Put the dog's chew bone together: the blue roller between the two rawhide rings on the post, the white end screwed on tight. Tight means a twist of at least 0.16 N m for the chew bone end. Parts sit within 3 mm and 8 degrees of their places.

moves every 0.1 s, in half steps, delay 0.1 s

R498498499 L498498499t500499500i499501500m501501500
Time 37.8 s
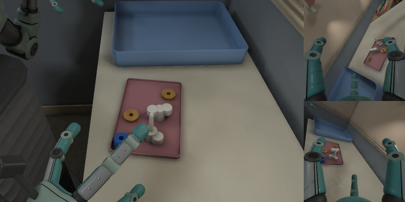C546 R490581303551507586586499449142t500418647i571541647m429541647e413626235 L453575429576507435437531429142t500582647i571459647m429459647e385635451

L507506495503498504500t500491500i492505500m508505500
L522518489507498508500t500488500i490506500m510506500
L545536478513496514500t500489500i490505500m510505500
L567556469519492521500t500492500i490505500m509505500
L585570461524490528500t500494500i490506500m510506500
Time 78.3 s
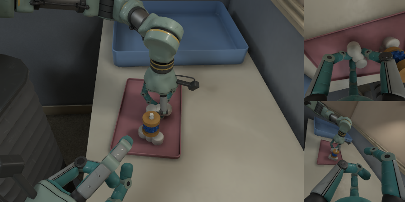C546 R489581303551507586586499449050t500527602i531518647m469518647e413626234 L510639380500600500518500402020t500527646i509491641m491489642e471587439

Rt500500498 L497430501i503514498m500521494
L498412499500498500500
L497398496500492500500
Rt500500501 L495398493500482500500i504515497m499520494
Rt500501502 L489412481500456500500e517448484
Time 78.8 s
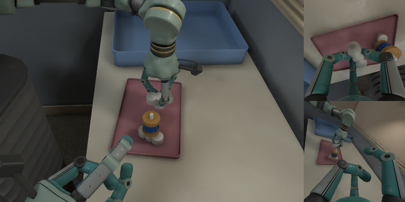C546 R489581303551507586586499449050t500527599i531518647m469518647e413626234 L510624380500600500520500402020t500527646i509491642m490490642e473579439

L486432470500430500500e519456476
Rt500501502 L482454461500408500500e518466473
L482470457500398500500e517478471
Rt500500501 L481478454499394502500t500473486i505515498m499520495e517486466
L481480454499394502500e517494462
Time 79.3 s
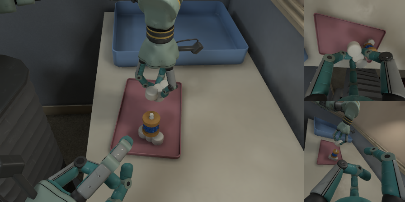C546 R489581303551507586586499449050t500529602i531518647m469518647e413627234 L507613374500600500566500425020t500527646i509492641m490490642e476570436

L480482456500392500500e517490462
L480482456500392500500e516488465
L482482457500392500500e515488467
L482480457500392500500e515490463
L480480456500392500500e514488464
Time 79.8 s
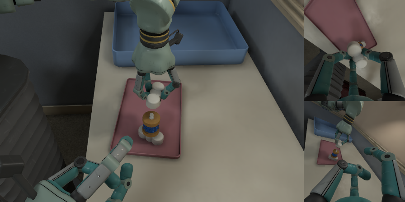C546 R489581303551507586586499449050t500528602i531518647m469518647e413626234 L504610365500600500599500490020t500527646i510492642m491490642e479568429

L480480456500392500500e514494460
L480482456500394500500t500472485i505515498e513492462
L480484456500394500500e512490463
L482490457500394500500e511494461
L482500460500400500500e509502464
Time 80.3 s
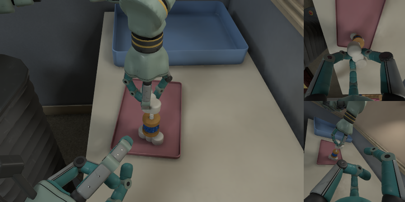C546 R489581303551507586586499449050t500528602i531518647m469518647e413626234 L500607356500600500580500560020t500527646i510492642m491490642e482566422

L486512470498426499500e507506474
L492524485498458499500e502510492
L494524495e500512500
L497516501500494500500e500510500
hold
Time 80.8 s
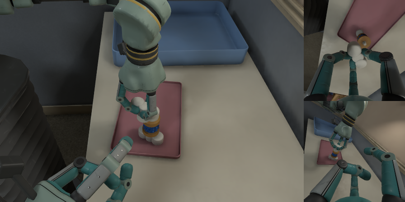C546 R489581303551507586586499449050t500528602i531518647m469518647e413626234 L498610351500600500551500586020t500527646i510492642m491490642e483566418

L499502502
hold
hold
L497498501
hold
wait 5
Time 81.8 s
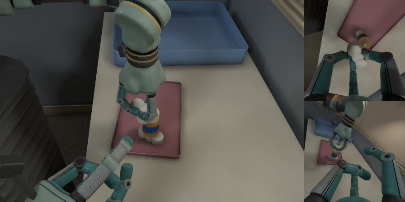C546 R489581303551507586586499449050t500528602i531518647m469518647e414627234 L498611351500600500550500586020t500527646i510492642m491490642e483567418

hold
L498498504
hold
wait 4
L508500515503492495500
L517502529505484489500
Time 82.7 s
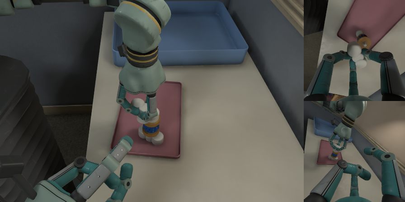C546 R489581303551507586586499449050t500528602i531518647m469518647e414627234 L498611351500600500550500586020t500527646i510492642m491490642e483567418

L523508534509482487500
L520514531508484488500
L512518520506490492500
L506520510
L500514504
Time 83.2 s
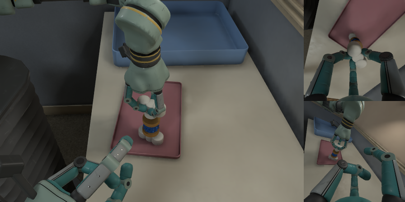C546 R489581303551507586586499449050t500528602i531518647m469518647e414627234 L502614357507600505541493591020t500527646i510492642m491490642e482567421

hold
hold
L497506501
L497510501500504500500
L495512504500528500500
L495512506500556500500
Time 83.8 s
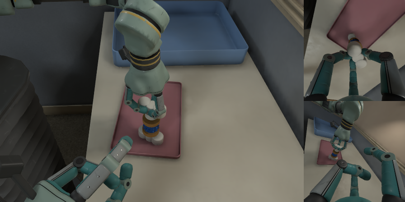C546 R489581303551507586586499449050t500528602i531518647m469518647e414627234 L503615357507600506541492591020t500527646i510492642m491490642e482568421

L493512510500594500500
L492510512501620503500
L494510515501638503500
L494512515501646503500
L498512517502648501500
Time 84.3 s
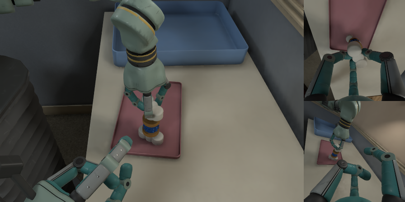C546 R489581303551507586586499449050t500528602i531518647m469518647e414627234 L502616358510600501585492552020t500527646i510492641m490490642e481565426

L501512516502650501500
L503510515502650501500
L504510513501648503500
L507512513501648503500
L509512509501648503500
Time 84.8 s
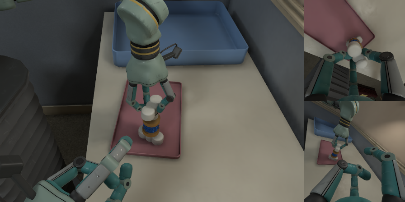C546 R489581303551507586586499449050t500528602i531518647m469518647e414627234 L502616360506600493589492455020t500527646i509492641m490490642e478560432

L510510507500650500500
L511512505500650500500e506484483
L511512501500650500500e509488478
L510512498502648501500
L509512496502648501500
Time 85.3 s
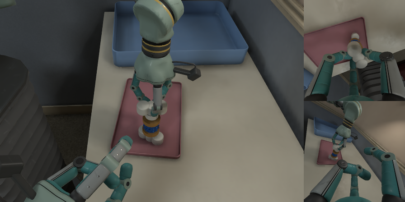C546 R489581303551507586586499449050t500528602i531518647m469518647e414626234 L504616361497600491508492401020t500527646i509492641m490490642e478555431

L507512495502648501500
L506510492502650501500
L505510491500650500500
L501510489500650500500
L498510490501646498500
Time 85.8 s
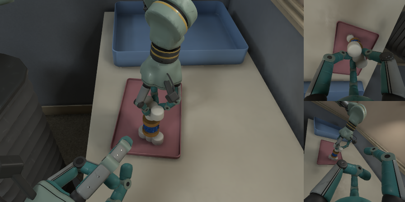C546 R489581302551507586586499449050t500528602i531518647m469518647e413626234 L506616359491600499420492441020t500528646i509492641m490490642e481549423

L496510491501630498500
L495510493501610498500
L496510495502572501500
L496510498502540501500
hold
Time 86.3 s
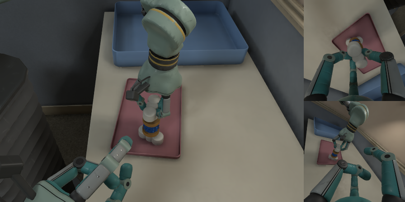C546 R489581302551507586586499449050t500528602i531518647m469518647e413626234 L506616357494600506402493521020t500527646i509492641m490490642e481544417

hold
L498510504
hold
Re501492485
Re491472460
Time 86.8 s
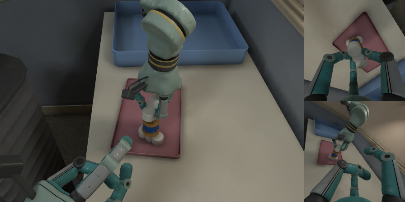C546 R489581303551507586586499449050t500528602i531518647m469518647e413626234 L506616357494600507404492527020t500528646i509492641m490490642e481543417

Re485452436
Re480434425
Re480426425
Re482422430
Re485420436
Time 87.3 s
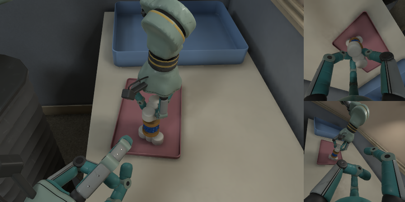C546 R489581303551507586586499449050t500528602i531518647m469518647e410617223 L506616357494600507404492527020t500528646i509492641m490490642e481543417

Re489418443
Re492420449
Re494420454
Re499424463
Re500428469
